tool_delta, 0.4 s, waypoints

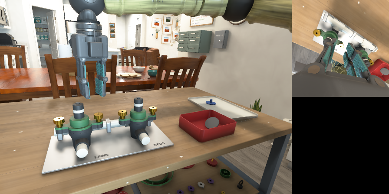R -147 129 451, -1 100 0, 81 0 59, 31. Camera 1105, 1 31 95, 100 -4 0

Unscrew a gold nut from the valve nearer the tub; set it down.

R479581523499499553500
